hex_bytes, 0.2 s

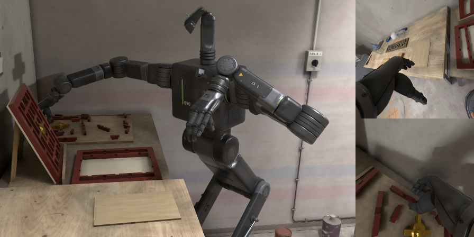R -636 603 1769, 0 100 0, -99 0 -13, 28, tips 15 25 124, 24 68 125, 7 68 125, -10 40 66, -21 39 60. L 81 416 1182, 0 100 0, 70 0 72, 96, tips 15 12 123, 21 -106 124, 4 -106 125, -13 -107 122, -28 -104 102. Base. Camera 1497, 1 30 95, 100 -2 0

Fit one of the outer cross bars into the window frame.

7F97EC89C800800800CC67FE83F8008007BF8008007CE800800800800800800800800800800800800800000800800800800800800800800800800800800800800800800800800
